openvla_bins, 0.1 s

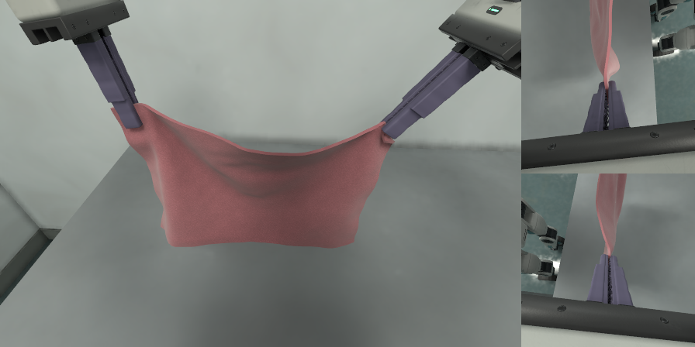R 190 -69 366, -53 63 57, 6 -64 76, 3. L -191 -85 383, 14 76 63, -6 64 -76, 3. Base. Head 0 40. Camera 739, 0 -76 -65

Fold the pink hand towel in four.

128 128 128 128 128 128 1 128 128 128 128 128 128 0 128 128 128 128 128
